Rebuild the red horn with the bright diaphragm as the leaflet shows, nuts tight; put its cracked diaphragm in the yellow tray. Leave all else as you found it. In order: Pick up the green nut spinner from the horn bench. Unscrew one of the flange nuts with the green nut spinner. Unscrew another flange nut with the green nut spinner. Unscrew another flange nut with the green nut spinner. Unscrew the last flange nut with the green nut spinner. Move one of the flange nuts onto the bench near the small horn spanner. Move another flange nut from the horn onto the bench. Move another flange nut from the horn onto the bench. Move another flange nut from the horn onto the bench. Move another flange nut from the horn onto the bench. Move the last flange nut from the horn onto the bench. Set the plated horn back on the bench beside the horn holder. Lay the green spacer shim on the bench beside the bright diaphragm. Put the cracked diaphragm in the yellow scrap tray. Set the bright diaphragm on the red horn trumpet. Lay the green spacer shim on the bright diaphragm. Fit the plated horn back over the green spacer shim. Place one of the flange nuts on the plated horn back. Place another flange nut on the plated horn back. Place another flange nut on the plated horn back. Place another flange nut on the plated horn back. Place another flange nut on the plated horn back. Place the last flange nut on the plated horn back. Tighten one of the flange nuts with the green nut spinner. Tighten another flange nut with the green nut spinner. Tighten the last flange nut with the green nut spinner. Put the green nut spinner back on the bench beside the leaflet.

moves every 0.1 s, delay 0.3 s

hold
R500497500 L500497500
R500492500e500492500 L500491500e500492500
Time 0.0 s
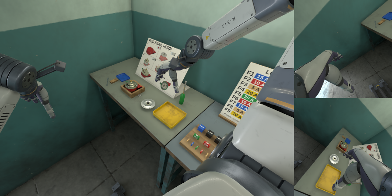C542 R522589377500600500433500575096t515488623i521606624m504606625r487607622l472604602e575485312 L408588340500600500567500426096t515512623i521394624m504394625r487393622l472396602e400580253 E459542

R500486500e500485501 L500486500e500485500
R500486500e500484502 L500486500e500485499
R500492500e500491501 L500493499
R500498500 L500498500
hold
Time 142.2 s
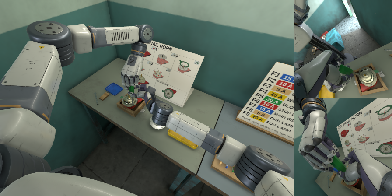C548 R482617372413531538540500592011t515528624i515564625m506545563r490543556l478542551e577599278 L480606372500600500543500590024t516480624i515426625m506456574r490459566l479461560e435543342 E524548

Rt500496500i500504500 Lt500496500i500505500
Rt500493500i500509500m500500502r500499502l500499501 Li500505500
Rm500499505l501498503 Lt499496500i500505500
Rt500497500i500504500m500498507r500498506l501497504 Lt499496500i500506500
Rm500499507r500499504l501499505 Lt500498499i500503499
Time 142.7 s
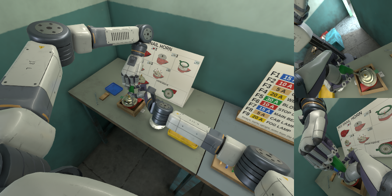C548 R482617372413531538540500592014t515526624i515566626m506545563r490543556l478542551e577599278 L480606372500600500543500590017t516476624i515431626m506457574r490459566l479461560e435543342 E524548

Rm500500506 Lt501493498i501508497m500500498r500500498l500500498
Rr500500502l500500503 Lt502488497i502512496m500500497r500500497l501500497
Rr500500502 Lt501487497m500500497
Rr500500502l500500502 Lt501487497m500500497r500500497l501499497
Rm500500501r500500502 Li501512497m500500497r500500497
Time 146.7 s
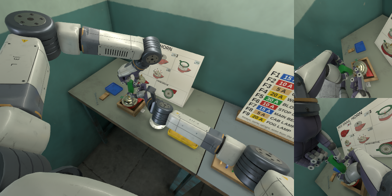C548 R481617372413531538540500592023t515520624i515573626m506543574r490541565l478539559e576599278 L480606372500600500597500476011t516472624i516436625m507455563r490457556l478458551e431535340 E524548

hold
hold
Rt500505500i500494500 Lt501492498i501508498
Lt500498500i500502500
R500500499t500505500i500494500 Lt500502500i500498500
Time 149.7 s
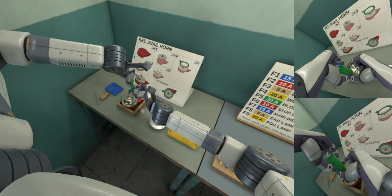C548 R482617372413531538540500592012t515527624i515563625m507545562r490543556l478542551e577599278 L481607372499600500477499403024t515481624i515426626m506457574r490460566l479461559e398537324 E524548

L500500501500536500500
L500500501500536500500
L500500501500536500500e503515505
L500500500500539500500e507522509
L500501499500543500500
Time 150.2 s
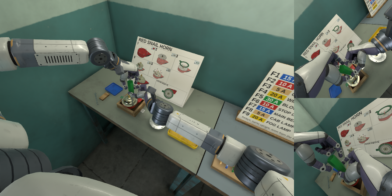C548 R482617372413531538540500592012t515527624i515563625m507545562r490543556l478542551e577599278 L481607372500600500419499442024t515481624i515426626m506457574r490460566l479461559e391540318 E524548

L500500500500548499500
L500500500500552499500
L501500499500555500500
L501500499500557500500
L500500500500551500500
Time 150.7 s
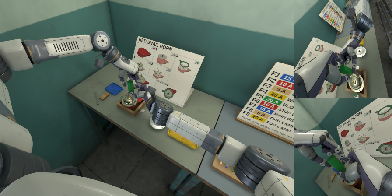C548 R482617372413531538540500592012t515527624i515563625m507545562r490543556l478542551e577599278 L481606372500600500401500511024t515480624i515426626m506457574r490460566l479461559e397547324 E524548

L500500500500530501500
L500500500500511501500
L499500500500502501500
hold
Rt501512497i502489497 Lt500497500i500504500
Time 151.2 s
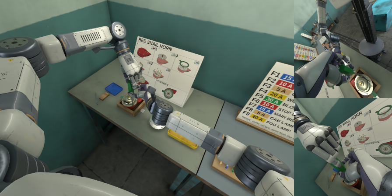C548 R481617371413531538540500592012t515527624i515563625m507545562r490543556l478542551e576599278 L481606371501600500442501581024t515480624i515426626m506457574r490460566l479461559e415550335 E524548

Rt501505499i501495499 Lt500495500i500506500
Rt500499500i500501500 Lt500495500i500507500
Rt500497500i500502500 Lt500495500i500507500
Rt500496500i500504500 Lt500496500i501507500
Rt500493500i500509500m500500502r500498502l500499501 Lt500496500i501507500
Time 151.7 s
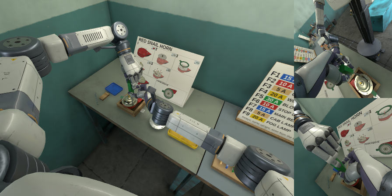C548 R482617372413531538540500592012t515527624i515563626m507545562r490543556l478542551e577599278 L481606372500600500443500582020t515478624i515429626m506457574r490460566l479461559e416550336 E524548

Rt500496500i499507500m500498507r500498506l501498505 Lt500499499i500503499
Rt500498500i500504500m500498508r500500505l500499504 Lt500494499i500507498r500500499
Rm500499508r500500503l501498504 Lt500489497i501511496m500500497r500500497l500500498
Rr500500502l501499504 Lt501485496i502513496l501500497
Rm500500503r500500502l501499504 Lm500500497r500500497
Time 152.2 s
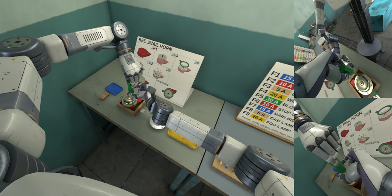C548 R482617372413531538540500592023t515520624i515572626m507545565r490541558l478541552e577599278 L481606372500600500443500582013t515474625i516436626m506457574r490460566l479461559e416550336 E524548

Rr500500502 Li502513496m500500497r500500497l501499497
Rr500500502 Lm500500497r500500497
Rr500500502l500500501 Lt501487497m500500497r500500497l500500498
Lm500500497r500500497l500500498
R503500499m499500501r500499501 L500499500500493500500
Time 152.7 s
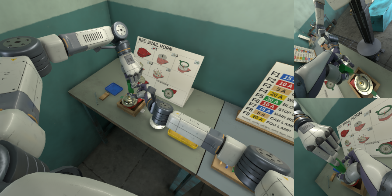C548 R482617372413531538540500592022t515520624i515572626m507543573r490541563l479539559e577599278 L481606372500600500443500582011t515473624i515437625m506457570r490460562l479461556e416550336 E524548

R507500497r500499501 L500499500500483500500m500500497r500499498l500499498
R513500494 L500500501500469500500e474497487
R518500492 L500500501501456500500
R522500491 L499500501501448500500t502486496m500499498r499499499l500499499
R522500490e522499491 L499500501500447499500e462495473
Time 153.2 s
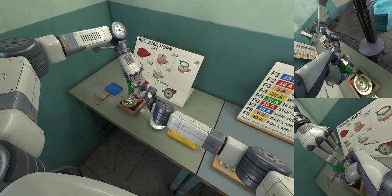C548 R483617371413531538540500592022t515520624i515573626m506543574r490540565l479539560e578599278 L481606372500600500435500576011t515473624i515437625m506456566r490460558l479460553e413550335 E524548

R518500492e519498492 L499500501500449499500
R513500495e512498495 L500500501500453499500t502487497r500499499
R508500497 L500500501501456500500
L499499501501459500500
L499499500500460500500
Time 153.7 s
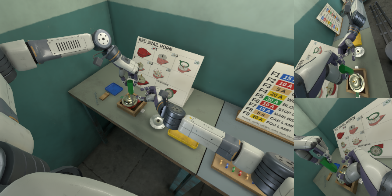C547 R493617367413531538540500592022t515520624i516573626m506543574r490540566l479539560e588599273 L480607373499600500400499500012t515473624i515437625m506455563r490458557l478459551e396547323 E524548

L499500500500461500500
L500500501500460500500
L500500501500458500500
L499500500500454500500
L499500500501449500500
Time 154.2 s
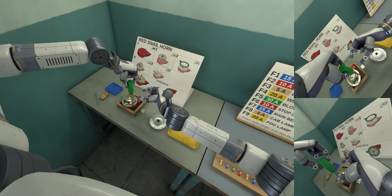C548 R495617366413531538540500592022t515520624i516573626m506543574r490540566l479539560e590599272 L480607373499600500425499433012t516473624i515437625m506455563r490458556l478459551e390546318 E524548

L499500500501446500500
L500500500500445500500e539496529
L500500500500445500500
L500499499500445501500
L500500498499445501500e547499523
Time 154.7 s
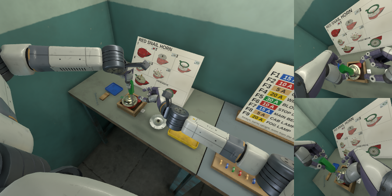C547 R495617366413531538540500592022t515520624i516573626m506543574r490540566l479539560e590599272 L480607373500600500499500400012t516473624i515437625m506455563r490458556l478459551e399546326 E524548

L500500498499447501500e544486518
L500500498499463501500t500486496e533482511
L500499499499483501500
hold
hold
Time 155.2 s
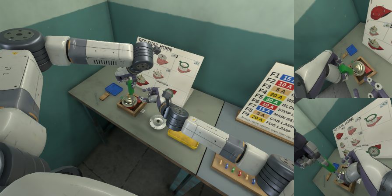C548 R495617366413531538540500592022t515520624i516573626m506543574r490540566l479539560e589599272 L479607372501600501581500442012t516473624i515437625m506455563r490458556l478459551e421544338 E524548

hold
L500500500500505500500e499494499
L501500500500510500500e495487497
L500499500500510500500
L499499499500508500500
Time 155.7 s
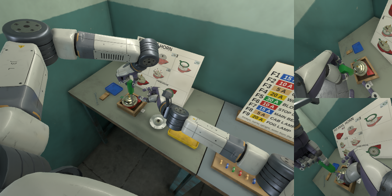C548 R495617366413531538540500592022t515520624i516573626m506543574r490540566l479539560e590599272 L479606372500600500589500455012t515473624i515437625m506455563r490458556l478459551e425541339 E524548

L499499500
L500498500
L501497500t502487497
L500496500
hold
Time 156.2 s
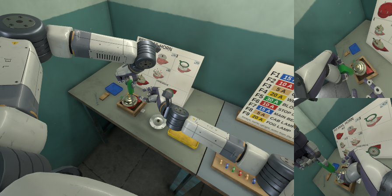C547 R495617366413531538540500592022t515520624i516573626m506543574r490540566l479539560e590599272 L479606372500600500582500443012t515473624i515437625m506455563r490458556l478459551e423538338 E524548

hold
L500500500
hold
hold
hold
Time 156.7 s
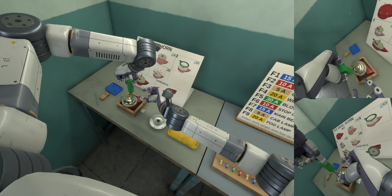C548 R495617366413531538540500592022t515520624i516573626m506543574r490540566l479539560e590599272 L479605372500600500582500443012t515473624i515437625m506455563r490458556l478459551e422537338 E524548

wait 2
L501500499
hold
L501499500
R499500500
R498500500
R497500500500499500500 L499498500
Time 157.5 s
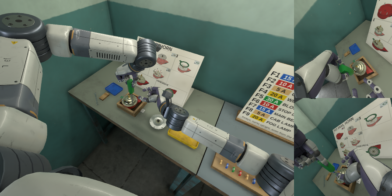C548 R495617366413531538540500592022t515520624i516573626m506543574r490540566l479539560e590599272 L480605372500600500582500443012t515473624i515437625m506455563r490458556l478459551e423537338 E524548

R497500500 L499497500
R497500500 L500495500
R496500500 L500493499500503500500
R496500500 L500492498500514500500
R496499500500499500500 L499493496500528499500e475494489
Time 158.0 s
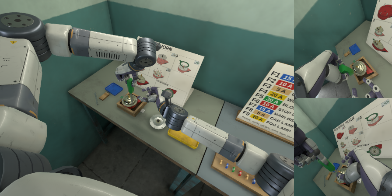C548 R494617366412531537539500592022t515520624i516573626m506543574r490540566l479539560e589599273 L479604372500600500582500443012t515473624i515437625m506455563r490458556l478459551e422537338 E524548

R496500500 L497496496500543499500e462496482
R495500500500499500500 L496499497500552500500e453502476
R494501499 L496500498500557500500e446507469
R495500500500499500500 L496500499500558499500e448512465
R496500500 L497499499501555499500e456512466
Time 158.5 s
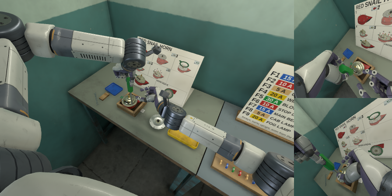C548 R492617366412531536538500593022t515520624i516573626m506543574r490540566l479539560e588599273 L479602371500600500548499412012t516473624i515437625m506455563r490458556l478459551e413535334 E524548

R496499501 L497499499501552499500
R496500500 L497500499500547499500
R497500500500499500500 L497500500500542499500
R498501500 L497500501500540499500
R498500500 L498500501500539500500
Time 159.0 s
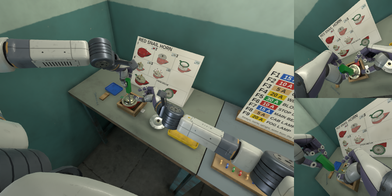C547 R489617366412531535537500593022t515520624i516573626m506543574r490540566l479539560e586599274 L477601370500600500455500411012t516473624i515437625m506455563r490458556l478459551e391540318 E524548

R497500500 L497499501500539500500
R497500500 L498499500500539500500
R497500500 L497499499500541499500
R497500500500499500500 L497500499500544499500
R497500500 L497500499500548500500
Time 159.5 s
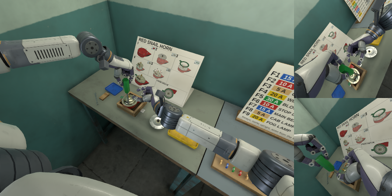C548 R488617366411531534536500593022t515520624i516573626m506543574r490540566l479539560e585599275 L476601370500600499408499461012t516473624i515437625m506455563r490458556l478459551e387543314 E524548

R498500501 L497500499500553500500e531498527
R498500501 L497500500500556500500
R498500500 L496500500500559500500
L495502500500559501500e545498528
R499500500 L494503501500559501500e544498524
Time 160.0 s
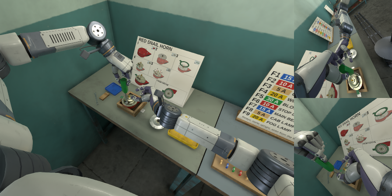C548 R486617366411531533535500594022t515520624i516573626m506543574r490540566l479539560e584598275 L474601369500600500410500543012t516473624i515437625m506455563r490458556l478459551e396543324 E524548

L494502501500555501500e539498519
L496502501500544501500e530497513
L497502502500529502500
R500499499500499500500 L498501502500515501500
hold
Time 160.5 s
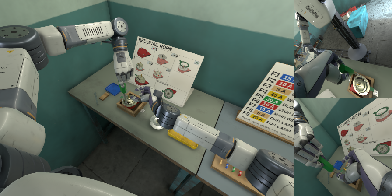C548 R486617366411531533535500594022t515520624i516573626m506543574r490540566l479539560e583599275 L471603370501600500487501599012t516473624i515437625m506455563r490458556l478459551e417543336 E524548

R499500500 L499500500
hold
R500500500
L500501501501500502500
L500502502
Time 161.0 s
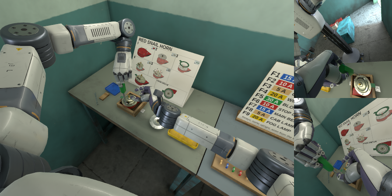C548 R486617366411531533534500594022t515520624i516573626m506543574r490540566l479539560e584598276 L471603370500600499506501600012t516473624i515437625m506455563r490458556l478459551e422543338 E524548

L501502502501500502500
hold
Lt502486496i502512496
hold
hold
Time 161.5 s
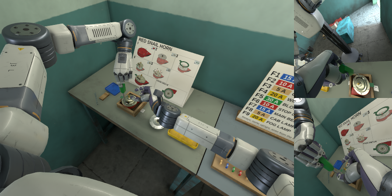C548 R486617366411531533534500594022t515520624i516573626m506543574r490540566l479539560e584598276 L471604371497600501506500600012t516473624i515437625m506455563r490458556l478459551e423543339 E524548

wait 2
L500500499
L500502499
L500504500
L501504501
L501503501
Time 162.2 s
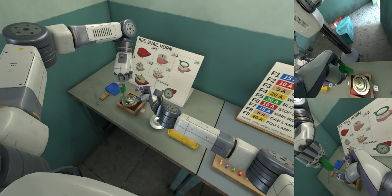C548 R486617366411531533534500594022t515520624i516573626m506543574r490540566l479539560e584598276 L471604371497600501506499600011t516473624i515437625m506455563r490458556l478459551e423543339 E524548

hold
hold
hold
hold
L501499499t500487497
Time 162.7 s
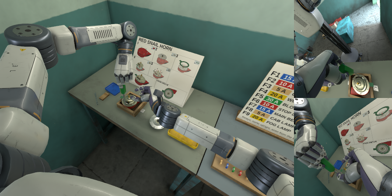C548 R486617366411531533534500594022t515520624i516573626m506543574r490540566l479539560e584598276 L471605371497600501506499600011t516472624i515437625m506455563r490458556l478459551e423544339 E524548

hold
L500500500
hold
L500501500
hold
hold
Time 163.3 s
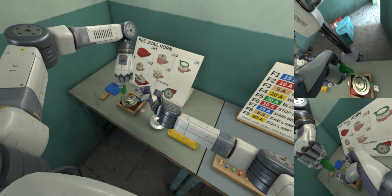C548 R486617366411531533534500594022t515520624i516573626m506543574r490540566l479539560e584598276 L471605371497600501506499600012t515473624i515437625m506455563r490458556l478459551e423543339 E524548

hold
L499498500
hold
hold
L500500500
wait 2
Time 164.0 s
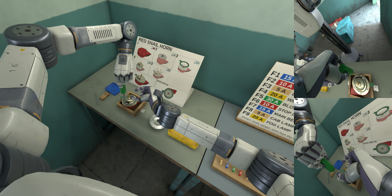C548 R486617366411531533534500594022t515520624i516573626m506543574r490540566l479539560e584598276 L471605371497600501506499600012t515473624i515437625m506455563r490458556l478459551e423544339 E524548

hold
hold
L500500501
L500501501
L500501500
Lt502486496
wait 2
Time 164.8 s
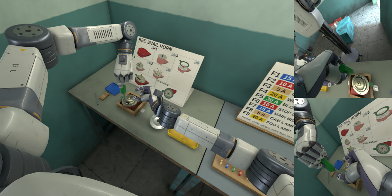C548 R486617366411531533534500594022t515520624i516573626m506543574r490540566l479539560e584598276 L471605371497600501506500600012t515473624i515437625m506455563r490458556l478459551e424544339 E524548

L500500500
L500501500
L500502500
L500502500
hold
hold
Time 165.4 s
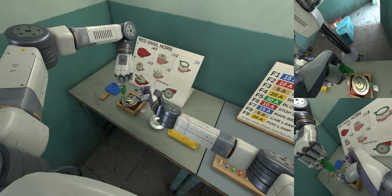C548 R486617366411531533534500594022t515520624i516573626m506543574r490540566l479539560e584598276 L471606371497600501506499600011t516472624i515437625m506455563r490458556l478459551e423544339 E524548

hold
L500500500500490500500t502482495i503517495
L501500501500478499500t502481494i503518494
L500500501500463499500e478501492
L500499502500452499500i503519494
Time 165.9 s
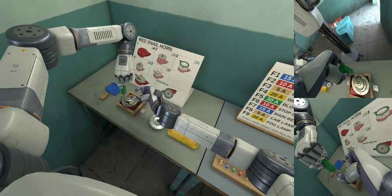C548 R486617366411531533534500594022t515520624i516573626m506543574r490540566l479539560e584598276 L471606371497600501505499600011t516472624i515437625m506455563r490458556l478459551e424544339 E524548

L499499502500446499500
L499499502501444499500e456499476
L499499502501444499500
L500499501501444499500
L499499501501445499500
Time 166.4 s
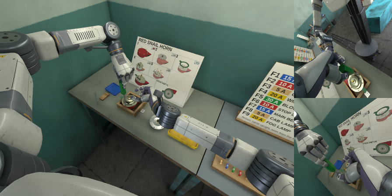C548 R486617366411531533534500594022t515520624i516573626m506543574r490540566l479539560e584599276 L471607372498600499436500577011t515472624i516437626m506455563r490458556l478459551e411546334 E524548

L499499501502447499500
L499499501502451499500e473497473
L499499500501456499500
L499499500500460500500
L499500500500461500500
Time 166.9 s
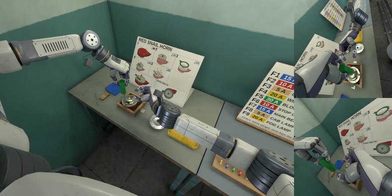C548 R486617366411531533534500594022t515520624i516573626m506543574r490540566l479539560e584598276 L471607373500600499400499490011t515472624i516437626m506455563r490458556l478459551e391546319 E524548

L500500500500461500500
R499500500 L499499499500460500500
R496500502 L499499500500459500500
R493500503 L499499501501458500500
R488500505e489499507 L499500500501453500500e518494520
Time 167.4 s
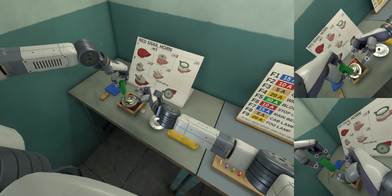C548 R486617366411531533534500594022t515520624i516573626m506543574r490540566l479539560e584599275 L470607373500600499431500428011t515472624i516437626m506455563r490458556l478459551e385545312 E524548

R482500507e483499509 L499500499500448500500
R478499509e478499510 L499499499500445501500t503481494
R477500510e476499509 L499499500499444501500
R480500508e479499507 L500499499499444500500
R484500506e484499505 L500500498499443500500
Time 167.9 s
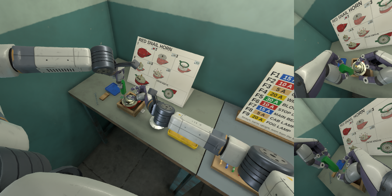C547 R479617369411531533534500594022t515520624i516573626m506543574r490540566l479539560e579598278 L470607372501600500506500400011t516472624i516437626m506455563r490458556l478459551e391543319 E524548

R491500503e490500503 L501500498499443501500
R497500501e496500501 L501500498499444501500e543493521
Re499500500 L502500497499445501500e542479515
L502499498499444501500e539476511
L502499499499457500500
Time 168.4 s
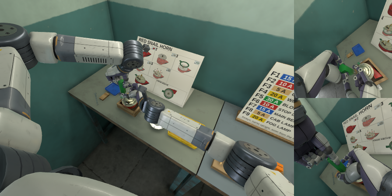C548 R471617372411531533534500594022t515520624i516573626m506543574r490540566l479539560e570598281 L469606372501600501587500451011t516472624i516437626m506455563r490458556l478459551e412541334 E524548

L501499500500478500500
hold
hold
hold
Rt500504500i499494499 Lt502487497i501513496
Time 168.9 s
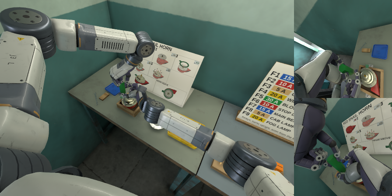C548 R471617372411531533534500594022t515520624i516573626m506543574r490540566l479539560e569598281 L470606371499600500599501517011t516472624i516437626m506455563r490458556l478459551e427535339 E524548

L500500500t501496499i500504499
Rt500504500i500495500 Lt500501500i500499500
Rt500504500i500496500 Lt500503500i501497500
Ri500496500 Lt500505500i501494500m500500501r500500501
Rt500503500i500495500 Lt500509500i500489499m500501505r500502503l500501504
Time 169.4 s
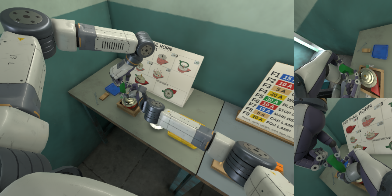C548 R471617372411531533534500594017t515524624i515568625m506543574r490540566l479539560e569598281 L470606371500600500599500517012t516473624i516436626m506455563r490458556l478459551e427535339 E524548

Rt500504500i500495500 Lt499506500i499492500m500500506r500502506l500501503
Rt500503499i500497499 Lt499502500i499496500m500500506r500501504l500502506
Rt501508498i501493497m500500498r500500498l500501498 Li499500500m500500506
Rt501512497i502489496m501500497r500500497l501500497 Lm500501505r500500502l501501504
Rt501512497l501501497
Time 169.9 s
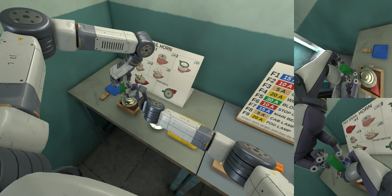C548 R471617372411531533534500594012t515526624i515564626m506543574r490540566l479539560e569598281 L470606371500600500599500517026t516481624i516425626m506456568r490460561l478460554e427535339 E524548

Rt501512497i502489497m500500497r500500497l501501497 Lr500500502
Rm500500497r500500497 L500500500500502500500r500500502l500500501
Rm500500497l500500498 L500500500500511500500r500500502e497495498
Rm500500497r500500497l500500498 L500500501500522500500r500500502
L500500501500537500500
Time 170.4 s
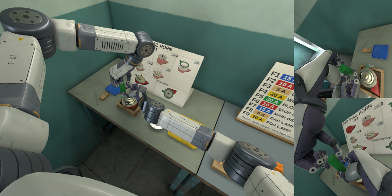C548 R471617372411531533534500594011t515528624i516564625m506543571r490540562l479540556e569598281 L470606371500600500599500517024t515480624i515426625m506457574r490459564l479461559e427535339 E524548

Rm500500497r500501497l500501498 L500500501500548500500e476492490
L500500500500553500500
Rm500500497l500501498 L501499500500554500500e464495483
R500500499m500501498r500501499 L501500500499555500500
L501500500499556500500e453514475
